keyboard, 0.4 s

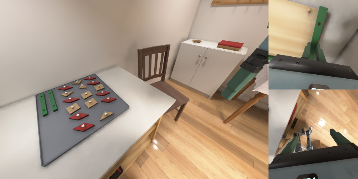R 279 144 150, 0 100 0, 100 0 -1, 110. L -753 370 -21, 1 100 0, -68 1 -73, 19. Base. Head 0 41. Camera 419, 0 66 75, 100 0 0

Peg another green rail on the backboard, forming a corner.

L> a7 f3 s6 x19
